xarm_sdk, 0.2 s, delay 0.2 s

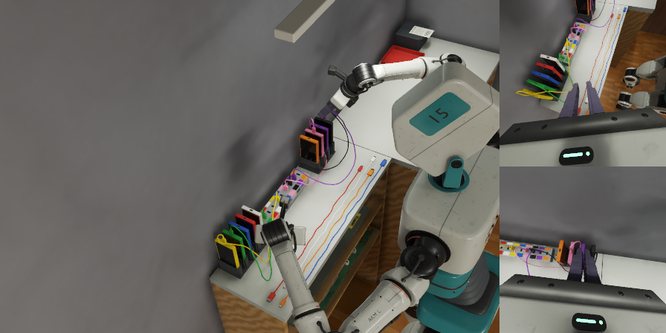R 579 -260 225, 56 0 -83, 0 -100 0, 6. L 421 258 231, 26 -49 -83, -89 -45 -2, 19. Base. Camera -141 1035 1544, 44 -53 -72, -83 -55 -11
right.set_servo_cartesian([578.9, -260.1, 225.5, 179.9, -34.3, 0.0])
right.set_gripper_position(39)
left.set_servo_cartesian([421.5, 258.0, 231.1, -178.7, -34.0, -64.1])
left.set_gripper_position(125)
base.move(0.0, 0.0, 0.0)

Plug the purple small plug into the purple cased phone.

right.set_servo_cartesian([601.5, -261.8, 189.9, 180.1, -34.1, -0.1])
right.set_gripper_position(0)
left.set_servo_cartesian([421.0, 258.0, 231.0, -178.7, -34.0, -64.1])
base.move(-0.1, 0.0, 0.0)
